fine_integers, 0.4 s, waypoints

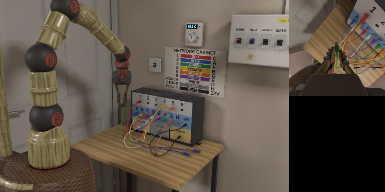R 554 10 233, 14 12 -98, 64 -77 0, 13. Camera -710 -880 678, 83 49 -25, 51 -86 1
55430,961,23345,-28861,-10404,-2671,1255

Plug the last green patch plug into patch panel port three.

61408,-6075,26067,-30857,-3872,-2799,0
